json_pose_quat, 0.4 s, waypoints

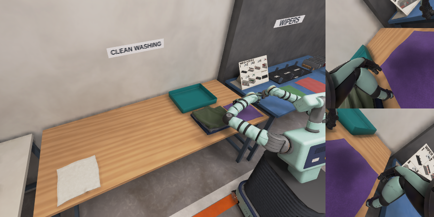R 645 -89 94, 1 1 -100, 99 14 1, 58, tips 12 4 105, 18 74 106, 3 75 106. L 613 117 94, 1 1 -100, -99 -15 -1, 58, tips 12 -4 104, 18 -74 106, 3 -74 105. Base. Camera -318 1042 1064, 74 -18 -65, -25 -97 -2
{"right": {"position": [0.645, -0.089, 0.094], "rotation": [0.000, 0.655, 0.755, 0.005], "gripper": 0.058, "thumb": [0.012, 0.004, 0.105], "index": [0.018, 0.074, 0.106], "middle": [0.003, 0.075, 0.106]}, "left": {"position": [0.613, 0.117, 0.094], "rotation": [0.004, -0.758, 0.652, 0.000], "gripper": 0.058, "thumb": [0.012, -0.004, 0.104], "index": [0.018, -0.074, 0.106], "middle": [0.003, -0.074, 0.105]}, "base": [0.000, 0.000, 0.000]}

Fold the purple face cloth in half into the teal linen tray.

{"right": {"position": [0.646, -0.089, 0.074], "rotation": [-0.001, 0.653, 0.757, 0.001], "thumb": [0.012, 0.005, 0.105], "index": [0.018, 0.073, 0.106], "middle": [0.004, 0.074, 0.106]}, "left": {"position": [0.617, 0.117, 0.073], "rotation": [-0.001, -0.756, 0.655, 0.000], "thumb": [0.012, -0.005, 0.104], "index": [0.018, -0.074, 0.105], "middle": [0.003, -0.073, 0.105]}}
